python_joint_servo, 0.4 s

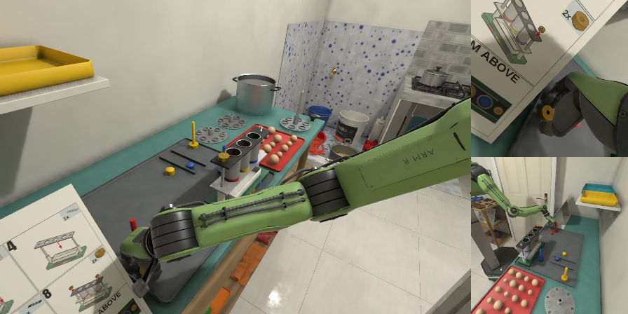R joints 17 36 71 -75 55, 491 -539 23, -11 -5 -99, 43 -90 0, 36, tips 14 21 124, 23 73 125, 6 72 125, -10 40 66. Torso joints 766. Base. Camera 543 -180 545, -51 -67 -55, -82 56 7
arm.servo_j([0.297, 0.629, 1.241, -1.310, 0.965])
arm.gripper.move(0.036)
arm.move_thumb(0.014, 0.021, 0.124)
arm.move_index(0.023, 0.073, 0.125)
arm.move_middle(0.006, 0.072, 0.125)
arm.move_ring(-0.010, 0.040, 0.066)
torso.move(0.766)
base.move(0.000, 0.000, 0.000)

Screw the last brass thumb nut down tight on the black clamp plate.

arm.servo_j([0.297, 0.629, 1.241, -1.311, 0.966])
arm.gripper.move(0.023)
arm.move_thumb(0.015, 0.028, 0.124)
arm.move_index(0.024, 0.065, 0.125)
arm.move_middle(0.006, 0.064, 0.125)
arm.move_ring(-0.010, 0.041, 0.066)
base.move(0.000, 0.000, 0.001)
